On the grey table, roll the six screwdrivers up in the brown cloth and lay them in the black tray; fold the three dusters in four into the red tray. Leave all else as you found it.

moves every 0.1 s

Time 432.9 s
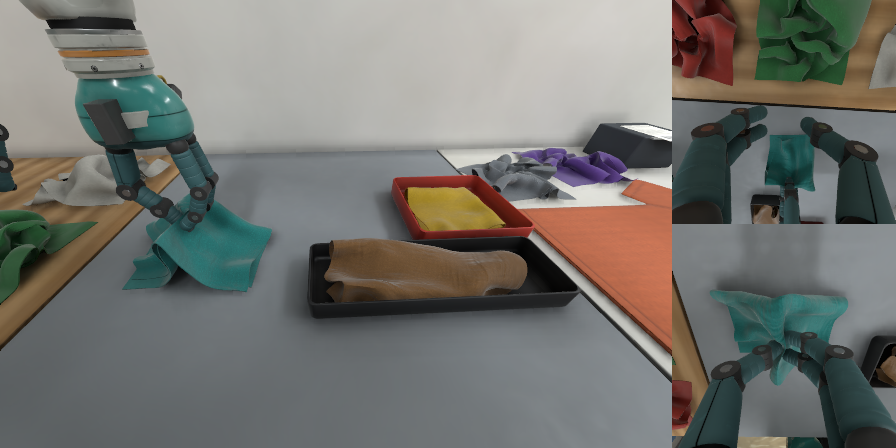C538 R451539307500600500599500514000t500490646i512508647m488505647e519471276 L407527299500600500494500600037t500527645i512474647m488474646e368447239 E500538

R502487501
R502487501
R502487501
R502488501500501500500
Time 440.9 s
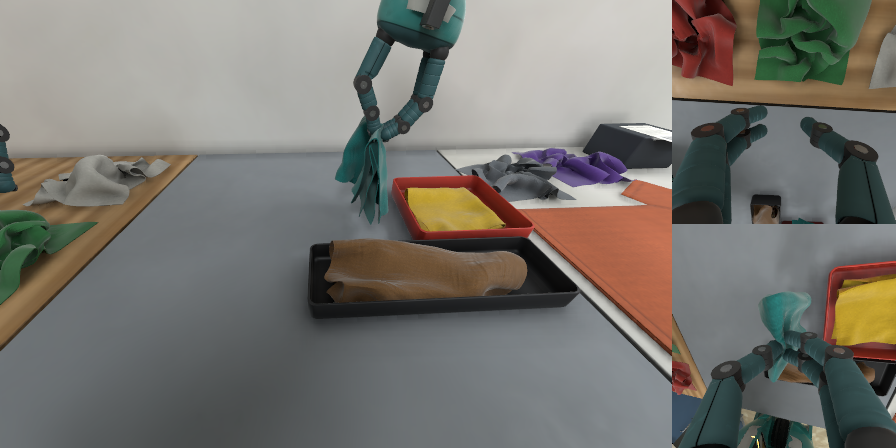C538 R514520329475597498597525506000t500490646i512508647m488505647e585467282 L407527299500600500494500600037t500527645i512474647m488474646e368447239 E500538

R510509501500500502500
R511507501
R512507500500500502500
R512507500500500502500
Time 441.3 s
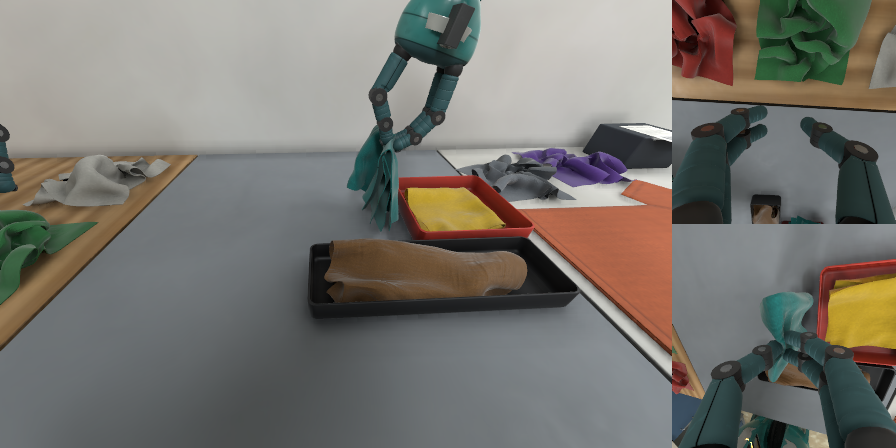C538 R519523330472596498596528506000t500490646i512508647m488505647e589469280 L407527299500600500494500600037t500527645i512474647m488474646e368447239 E500538

R512506501500500502500
R512505501500500502500
R513504501500500503500
R513504500
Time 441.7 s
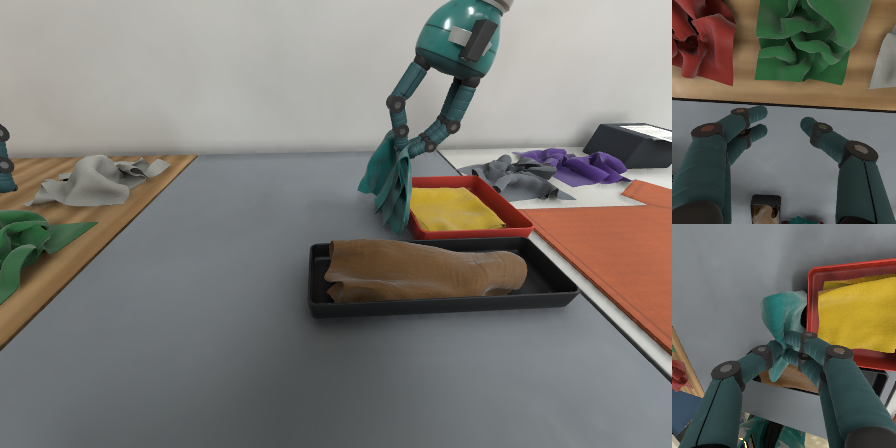C538 R524526330469595498595531506000t500490646i512508647m488505647e594471278 L407527299500600500494500600037t500527645i512474647m488474646e368447239 E500538

R513503500499500502500
R513503501499500502500
R513504501500501502500
R513504501
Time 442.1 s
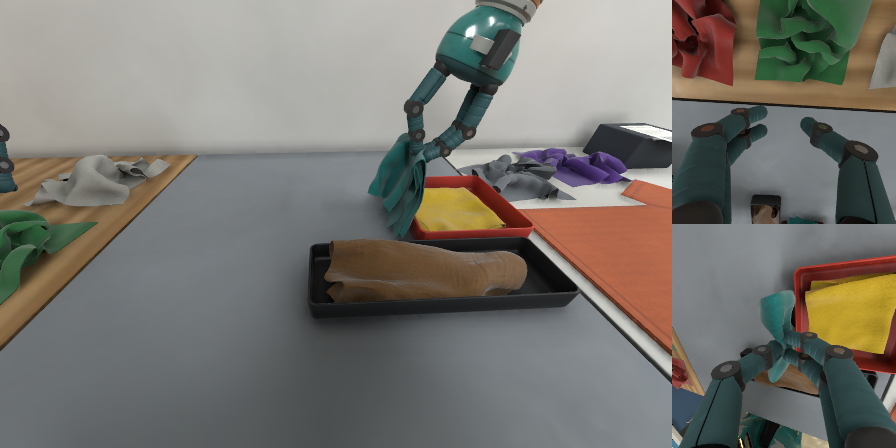C538 R530527331467594498594534506000t500490646i512508647m488505647e598472276 L407527299500600500494500600037t500527645i512474647m488474646e368447239 E500538

R512505501500500501500
R512506501
R512506501
R512505500
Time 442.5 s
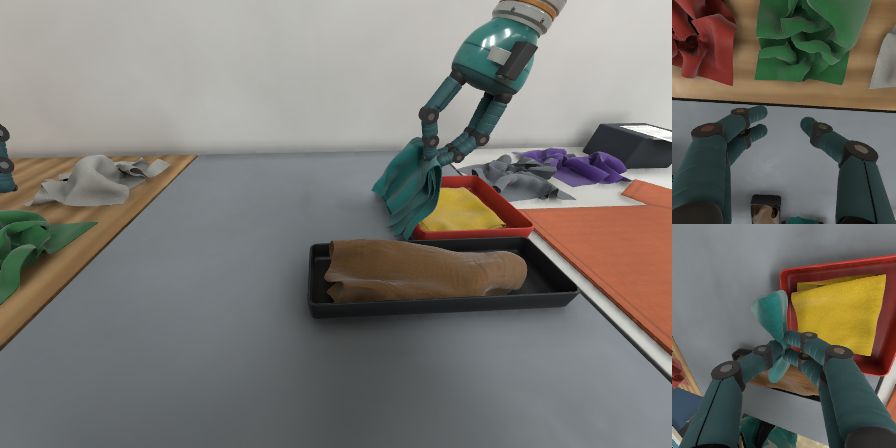C538 R534529331466594498594534506000t500490646i512508647m488505647e601473274 L407527299500600500494500600037t500527645i512474647m488474646e368447239 E500538

R512506500
R512506500
R512506501
R512507501
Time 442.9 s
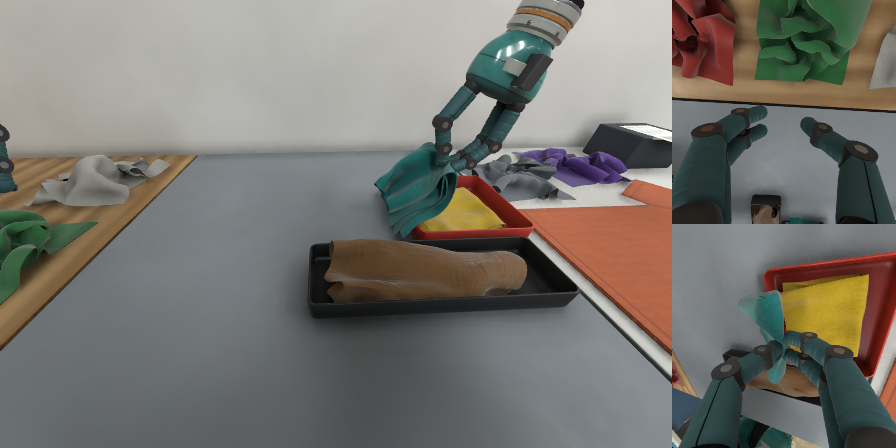C538 R540532331466594498594534506000t500490646i512508647m488505647e604474272 L407527299500600500494500600037t500527645i512474647m488474646e368447239 E500538

R511508501
R510508500
R510508500
R511508501
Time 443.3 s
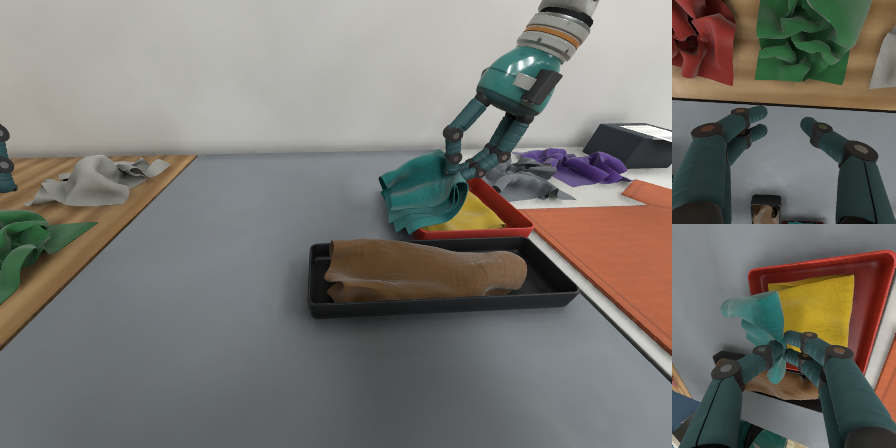C538 R545536332466594498594534506000t500490646i512508647m488505647e605476270 L407527299500600500494500600037t500527645i512474647m488474646e368447239 E500538

R511509501500500499500
R511509500
R510508500500500498500
R510507501500500497500
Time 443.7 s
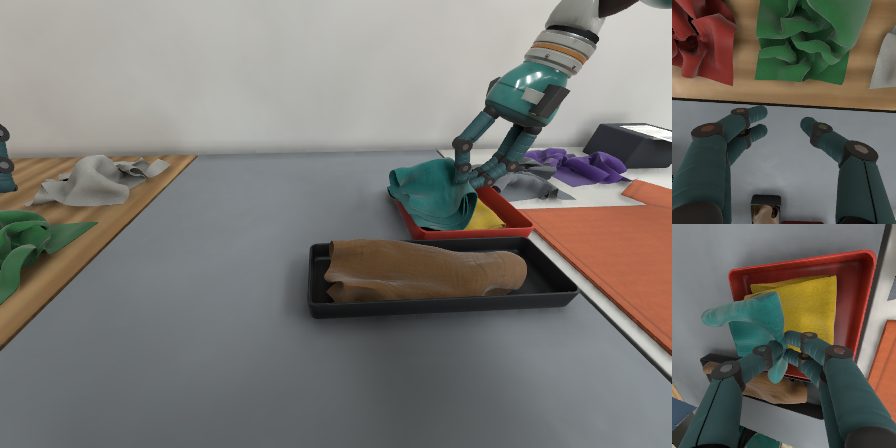C538 R550539332468595498595532506000t500490646i512508647m488505647e607477269 L407527299500600500494500600037t500527645i512474647m488474646e368447239 E500538

R510508501500500496500
R510508500501500496500
R510508500501500496500
R510508501500500496500
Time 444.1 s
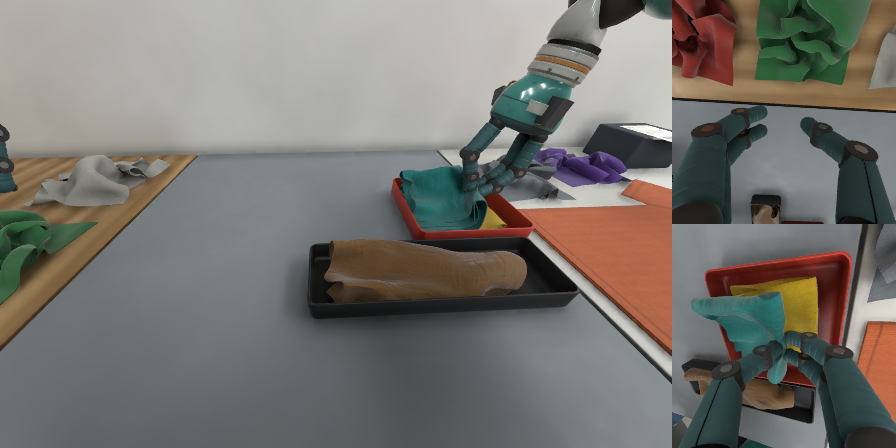C538 R554543332474596499596526506000t500490646i512508647m488505647e607477269 L407527299500600500494500600037t500527645i512474647m488474646e368447239 E500538

R508507501500500496500
R506505500500500496500
R505503500500500497500
R504502500500500498500
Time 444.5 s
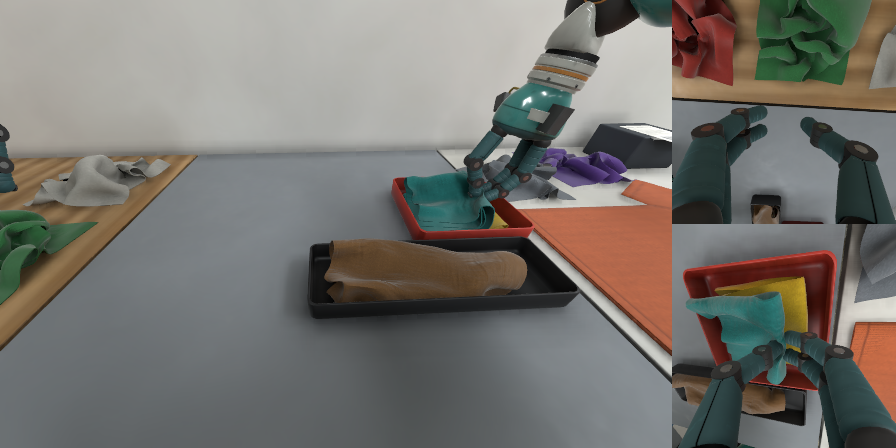C538 R557545332478598498597522506000t500490646i512508647m488505647e607477269 L407527299500600500494500600037t500527645i512474647m488474646e368447239 E500538

hold
hold
hold
R502501500
R503501501
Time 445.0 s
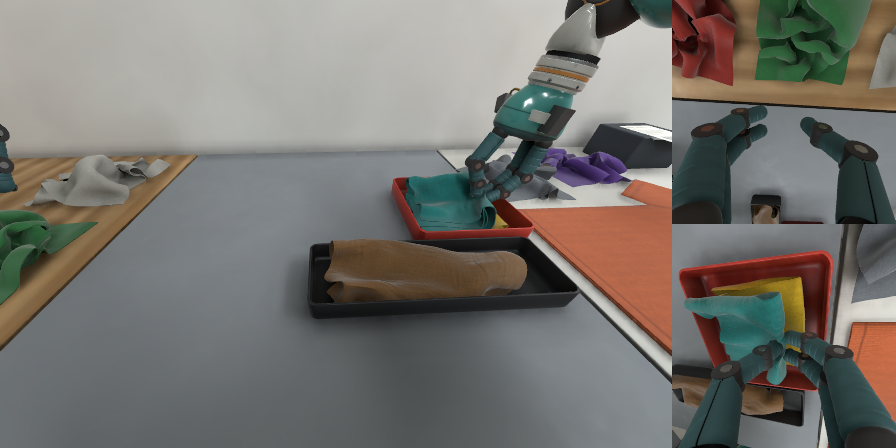C538 R558545332479598498598521506000t500490646i512508647m488505647e607477269 L407527299500600500494500600037t500527645i512474647m488474646e368447239 E500538

R504501501
R504501500
R504501500
R503501500
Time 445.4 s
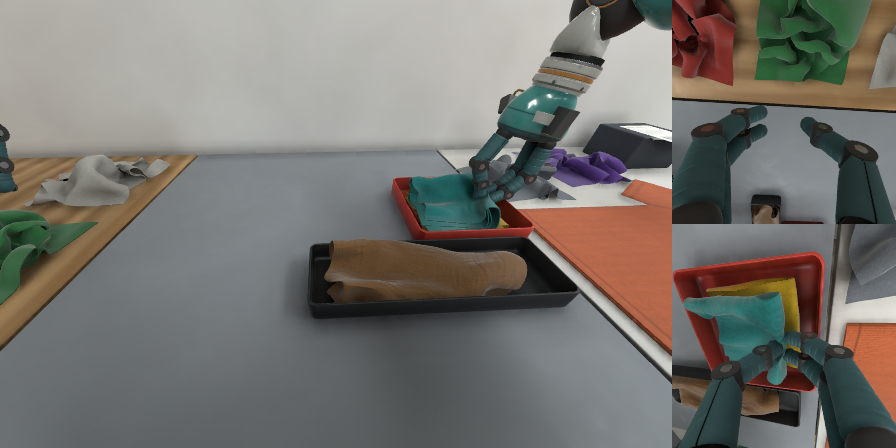C538 R559546333479598498598521506000t500490646i512508647m488505647e607477268 L407527299500600500494500600037t500527645i512474647m488474646e368447239 E500538

hold
R501500500
hold
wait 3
R500500500500500499500t500515493i500489495m500488495
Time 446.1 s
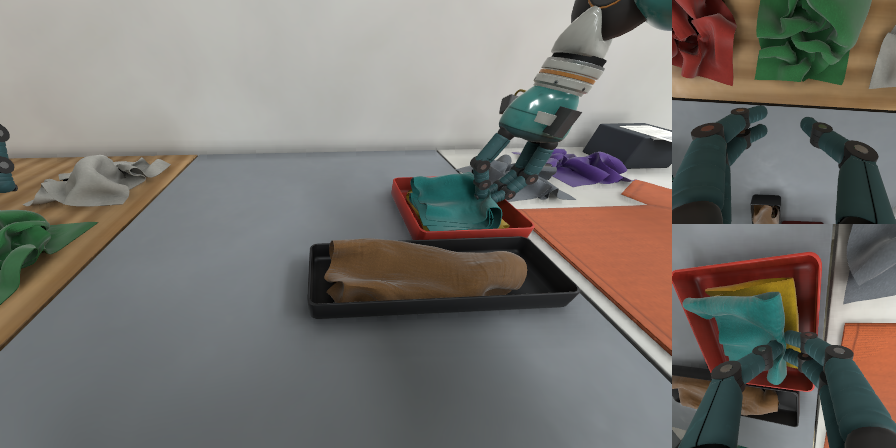C538 R560546333479598498598521506000t500490646i512508647m488505647e608477268 L407527299500600500494500600037t500527645i512474647m488474646e368447239 E500538

R500499500500500498500t500504496i500498497m500499497
R500499500500500498500t500490499i500512499m500513499
R500499500500500498500t500483500i500518500m500517500
R500499500500500498500t500482501i500519501m500520501
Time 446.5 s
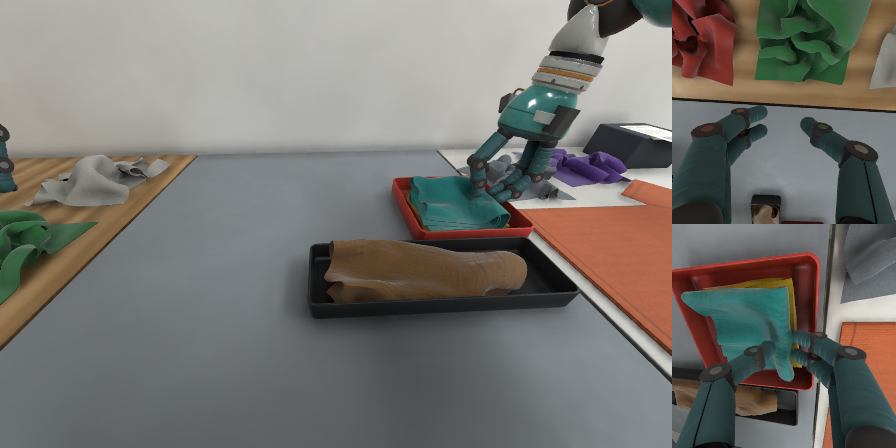C538 R560545333482598498598518506023t500479645i512520646m488517647e607477269 L407527299500600500494500600037t500527645i512474647m488474646e368447239 E500538

R500499500500500498500t500490501i500510501m500512501
R500499500500500498500t500497500m500506500
R500499500500500498500
R501499500501500498500
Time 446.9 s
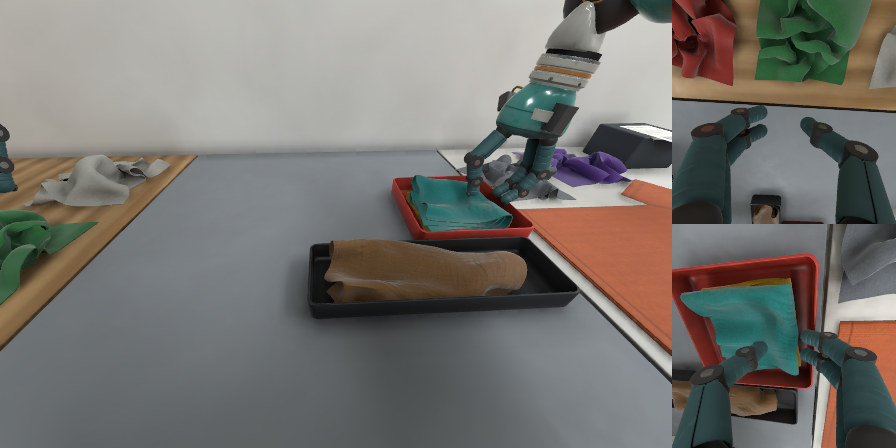C538 R560545333485599499599515506036t500473646i512526647m488526647e607476269 L407527299500600500494500600037t500527645i512474647m488474646e368447239 E500538

R501500500501500498500
R500499500500500498500
R500499500499500498500
R500499500500500498500
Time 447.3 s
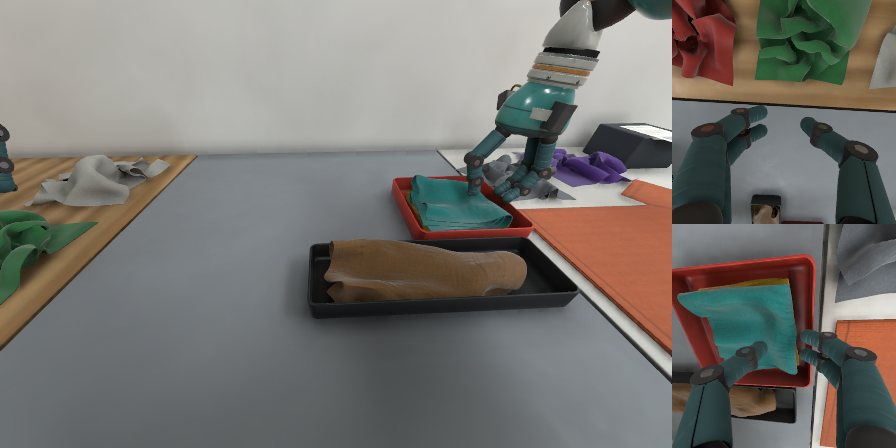C538 R560545333488599499599512506036t500473645i512526647m488526647e606475270 L407527299500600500494500600037t500527645i512474647m488474646e368447239 E500538

R500499500500500498500
hold
R500500500
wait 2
R500497500500500499500
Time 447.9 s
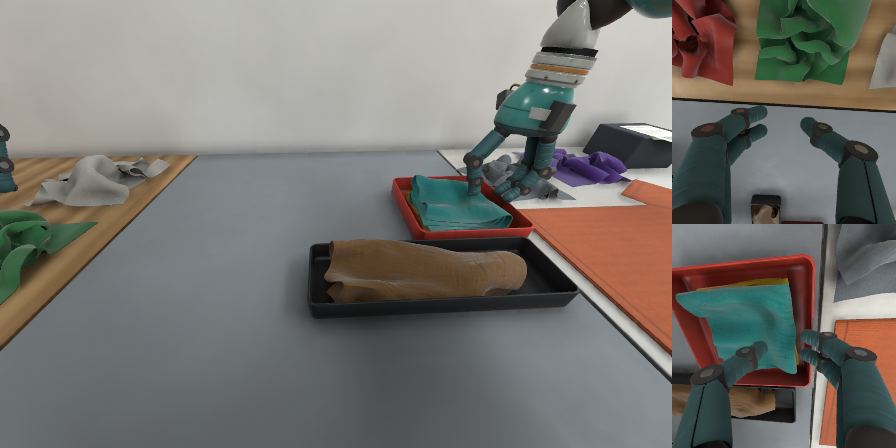C538 R560544333490599499599511506036t500473645i512526647m488526647e606475270 L407527299500600500494500600037t500527645i512474647m488474646e368447239 E500538

R500493500501500498500
R499489500501500496500
R498487499500500496500
R496486498500500497500
